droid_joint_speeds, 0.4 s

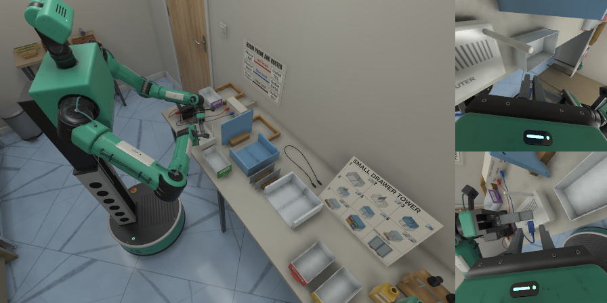R joints 62 38 -100 111 -141 32 99, 506 -11 164, 30 62 -72, -1 -76 -65, 34. L joints 25 23 -41 91 -106 67 35, 542 14 139, -1 -76 -65, 7 -65 76, 7. Torso joints 877. Base. Camera 470 -987 1190, 13 62 -77, 97 -23 -2

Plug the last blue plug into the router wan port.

[-0.06, -0.11, 0.00, -0.13, -0.06, -0.03, 0.03, 0.69, 0.00, 0.00, 0.00, 0.00, 0.00, 0.00, 0.00, 1.00, 0.000, 0.000, 0.000, 0.000]
